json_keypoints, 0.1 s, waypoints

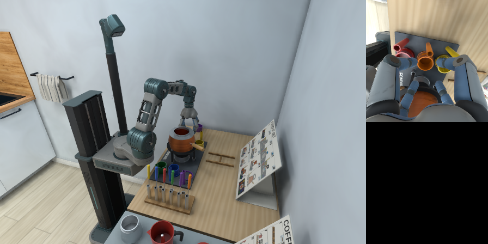R 362 282 980, 6 -12 -99, 82 -56 12, 69, tips 0 -44 157, 44 0 157, 0 44 157, -44 0 158. Base. Camera 656 -794 1671, -26 83 -49, 95 30 0
{"arm": {"points": [354.8, 297.3, 1099.1, 325.0, 307.3, 975.0, 398.5, 257.7, 985.4], "thumb": [0.0, -44.0, 157.2], "index": [43.8, 0.0, 157.0], "middle": [0.0, 44.2, 157.4], "ring": [-43.8, 0.0, 157.5]}, "base": [0.0, 0.0, 0.000]}

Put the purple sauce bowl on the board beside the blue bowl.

{"arm": {"points": [356.0, 302.8, 1112.1, 323.6, 312.6, 988.5, 401.1, 268.0, 997.3], "thumb": [0.0, -44.5, 157.2], "index": [43.7, 0.0, 157.0], "middle": [0.0, 44.4, 157.3], "ring": [-44.4, 0.0, 156.8]}, "base": [0.1, 0.0, 0.000]}
